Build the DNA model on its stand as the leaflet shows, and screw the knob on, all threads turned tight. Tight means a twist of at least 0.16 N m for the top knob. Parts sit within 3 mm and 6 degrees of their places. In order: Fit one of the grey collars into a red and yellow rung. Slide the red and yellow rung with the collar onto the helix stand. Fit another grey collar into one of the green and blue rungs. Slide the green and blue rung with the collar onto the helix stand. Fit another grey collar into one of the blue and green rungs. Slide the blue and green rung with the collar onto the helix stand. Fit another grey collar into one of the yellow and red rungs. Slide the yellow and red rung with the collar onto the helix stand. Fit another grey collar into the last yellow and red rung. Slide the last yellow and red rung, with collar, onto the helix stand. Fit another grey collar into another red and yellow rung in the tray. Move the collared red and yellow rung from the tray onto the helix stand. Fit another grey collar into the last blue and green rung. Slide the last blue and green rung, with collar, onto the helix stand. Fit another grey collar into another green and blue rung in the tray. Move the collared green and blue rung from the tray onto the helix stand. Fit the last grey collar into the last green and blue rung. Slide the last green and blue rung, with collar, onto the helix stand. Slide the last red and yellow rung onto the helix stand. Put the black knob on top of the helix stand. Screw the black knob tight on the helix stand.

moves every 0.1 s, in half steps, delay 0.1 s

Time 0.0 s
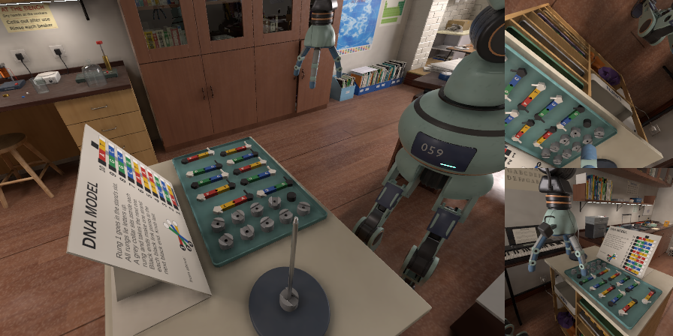C536 R549562456500600500566500425142t500418647i571541647m429541647e608443422

hold
B501498500
B503494500
B506489500
B509483500
B512478500
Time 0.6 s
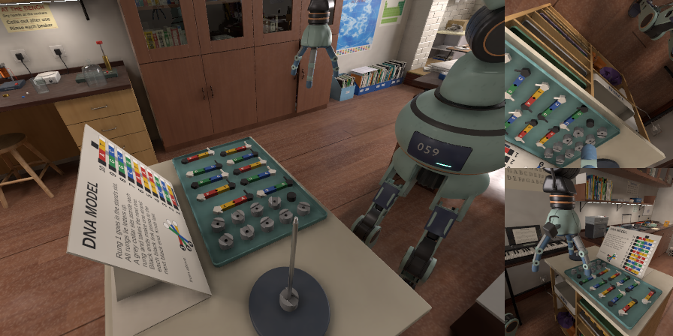C536 R546562457500600500566500425142t500418647i571541647m429541647e605443423

B514473500
B516470500
B517467500
B518466501
B519465501
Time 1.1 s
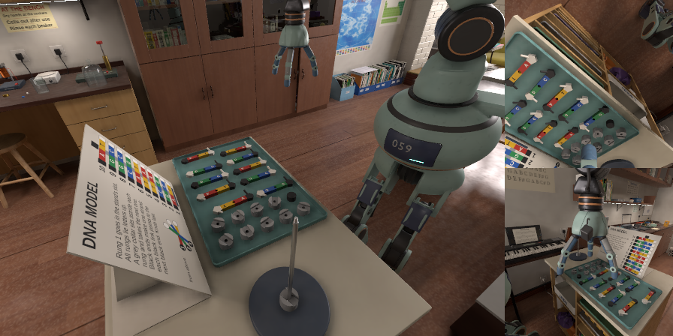C536 R529562464500600500566500425142t500418647i571541647m429541647e589443429

B519465500
B518465500
B517468500
B515471500
B513474500
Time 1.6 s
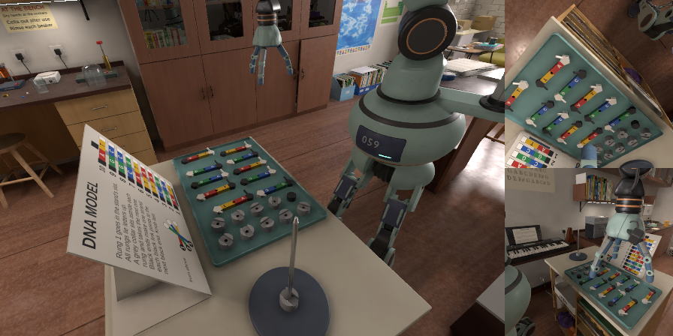C536 R509562471500600500566500425142t500418647i571541647m429541647e569443437

B511478500
B509483500
B506489500
B503494500
hold
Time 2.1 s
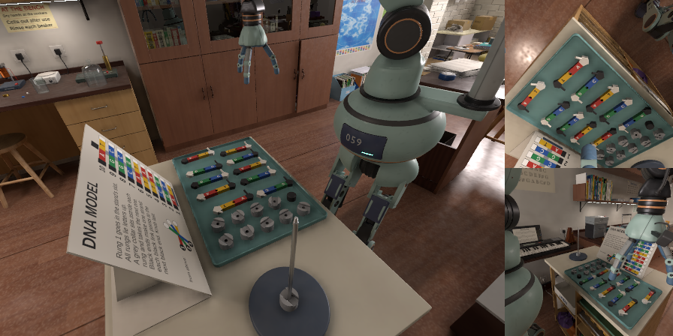C536 R499562475500600500566500425142t500418647i571541647m429541647e558443442

hold
hold
hold
hold
hold
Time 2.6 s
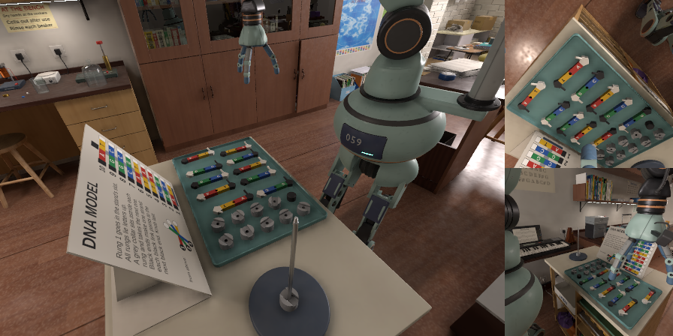C536 R499562475500600500566500425142t500418647i571541647m429541647e557443442

hold
R502506500
R502522502e500522498
R502538502e503542496
R504548503e501552494
R500544500500500500500e499548496
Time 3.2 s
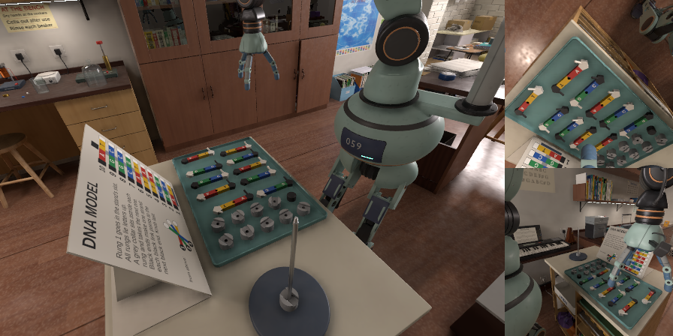C536 R499568476501600500566500425142t500418647i571541647m429541647e557448442

R496544497e499544496
R496538497e503540496
R498532498e505540495
R500522498e509532493
R498508498500500502500
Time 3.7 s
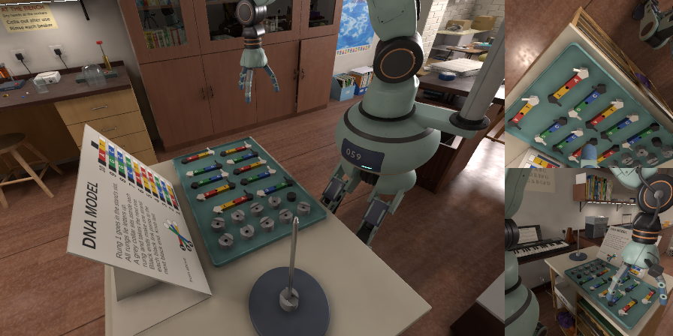C536 R499578476501600500566500425142t500418647i571541647m429541647e557460441

R498500500
hold
hold
hold
R501504492t500509500i492495500m508495500
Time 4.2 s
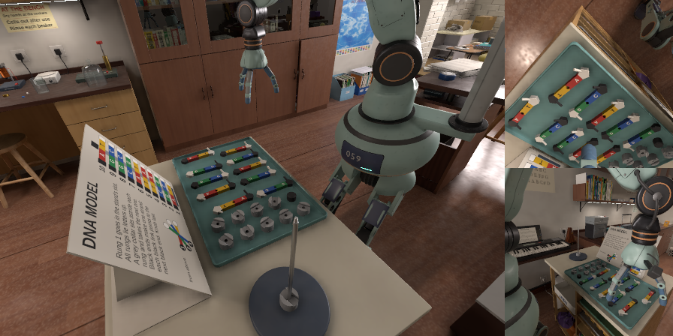C536 R499579475500600500566500425142t500418647i571541647m429541647e558462440

R505506483500498500500t500512500i490494500m510494500
R509510471t500511500i490495500m510495500
R513514460500496500500t500508499i491495499m509495499
R515516450500496500500t500506500i491495500m509495500
R516518442500496500500t500505500i491494500m509494500
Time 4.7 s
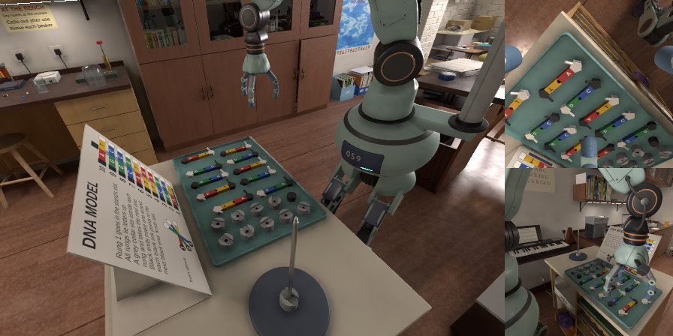C536 R501582468500600500568500427117t500433647i557533647m443533647e559461438

R517522438498494500500t500506500i490494500m510494500
R519522438498494500500t500507500i490494500m510494500
R518520440t500508500i490495500m510495500
R518520440500496500500t500508500i490494500m510494500
R517520438498494500500t500508500i490494500m510494500
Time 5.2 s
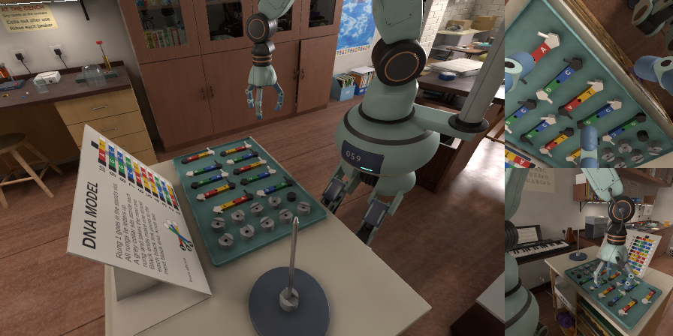C536 R506587451500600500571500429088t500443647i543525647m457525647e562460432

R516520440498494500500t500508500i490494500m510494500
R518520440500496500500t500509500i489494500m511494500
R519520438500496500500t500511500i491495500m509495500
R519520438498494500500t500512500i495497500m505497500
R516520440498494500500t500512500i497498500m503498500
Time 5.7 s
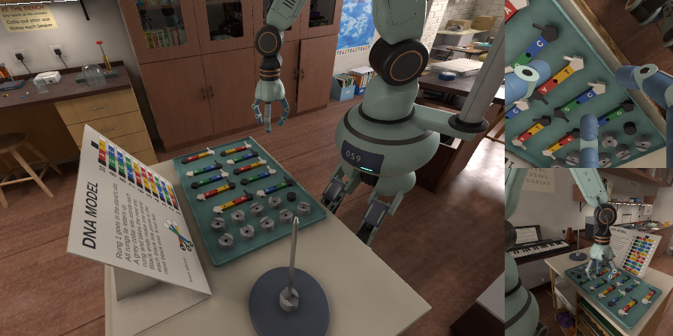C536 R511593434500600501574500433056t500457647i528516647m472516647e563460426

R516520440498496500500t500502500i496498499m504498499
R517520438498496500500t500509497i486492495m514492495
R519520438498496500500t500503499i496498499m504498499
R518520440500494500500t500512497i489494496m511494496
R519520438500494500500t500501501i507504502m493504502
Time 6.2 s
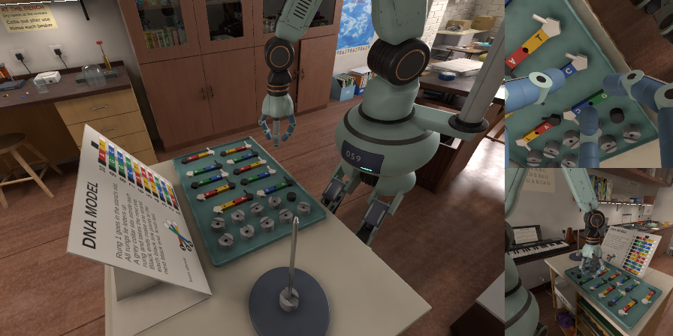C536 R516598417500600500577500437035t500469645i519511645m481511645e562461421

R517520438498496500500
R516520440498496500500t500497502i509505503
R516518440498494500500
R519520438498494500500
R516520440498496500500
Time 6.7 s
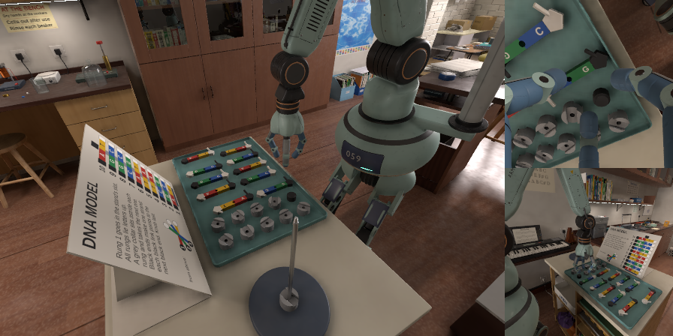C536 R521604400500600500581500441044t500470646i526515647m475515646e560464414

R516518440498496500500
R519520438498494500500
R519520438
R516520440500496500500
R516520442500494500500
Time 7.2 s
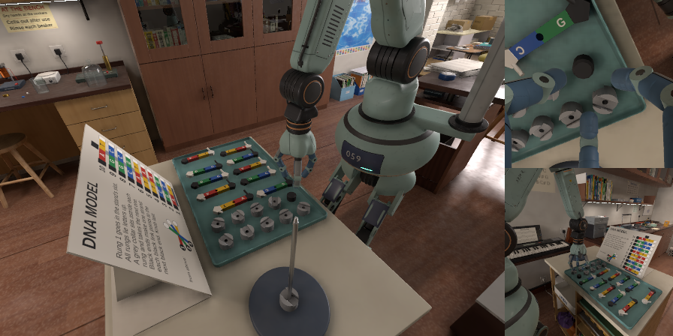C536 R525609385500600500583500444044t500470647i526515647m474515646e558468405

R516520444
R514520454498496500500
R510518465
R506514479
R504510490
